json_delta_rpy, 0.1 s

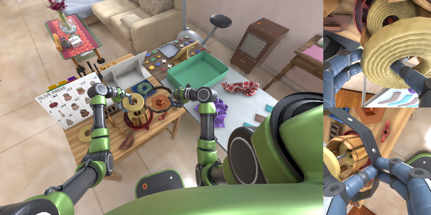R 488 -204 1102, 30 23 -92, -60 -71 -37, 0, tips 0 -7 145, 12 7 146, -12 7 146. L 594 64 1017, -18 -26 -95, 69 -72 7, 37, tips 0 27 144, 12 -26 146, -12 -28 146. Base. Camera 100 -20 1757, 49 -14 -86, -28 -96 0

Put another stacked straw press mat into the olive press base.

{"left": {"position": {"x": -0.3, "y": -0.9, "z": -13.6}, "grip": 0.18}}
